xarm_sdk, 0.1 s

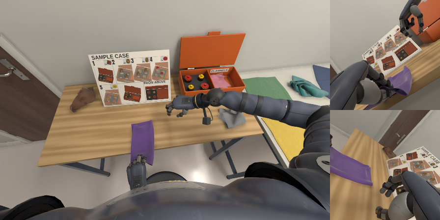R 435 -101 964, 9 24 -96, 33 91 26, 28, tips 15 25 124, 24 69 125, 6 69 125, -10 40 66, -22 39 59. L 255 77 891, 70 0 -71, -71 1 -70, 0, tips 14 -40 126, 25 -50 126, 6 -53 126, -10 -42 56, -22 -42 51. Base. Head -8 58. Camera 118 -9 1526, 52 -7 -85, -14 -99 0
right.set_servo_cartesian([435.2, -101.1, 963.9, 164.8, 0.3, 159.9])
right.set_gripper_position(252)
right.move_thumb(15.3, 25.3, 124.1)
right.move_index(23.7, 68.7, 125.4)
right.move_middle(6.1, 68.8, 124.7)
right.move_ring(-9.6, 39.9, 65.8)
right.move_little(-21.7, 39.0, 59.1)
left.set_servo_cartesian([254.7, 76.6, 891.1, -135.6, 0.2, -90.4])
left.set_gripper_position(0)
left.move_thumb(13.8, -40.0, 125.7)
left.move_index(24.9, -50.4, 125.8)
left.move_middle(6.5, -52.6, 126.4)
left.move_ring(-10.0, -42.2, 56.3)
left.move_little(-21.8, -41.7, 51.0)
base.move(0.0, 0.0, 0.0)
head.move(-7.9, 58.0)

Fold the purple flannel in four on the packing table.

right.set_servo_cartesian([435.1, -101.2, 963.6, 164.8, 0.3, 159.9])
right.set_gripper_position(254)
right.move_index(23.7, 68.5, 125.4)
right.move_middle(6.4, 69.2, 124.7)
right.move_little(-20.7, 39.0, 58.3)
left.set_servo_cartesian([240.4, 76.2, 906.0, -140.7, 0.1, -89.9])
left.move_thumb(21.3, -86.9, 98.2)
left.move_index(16.4, -27.7, 113.8)
left.move_middle(3.9, -30.2, 112.0)
left.move_ring(-10.0, -42.7, 55.9)
left.move_little(-21.2, -41.2, 51.3)
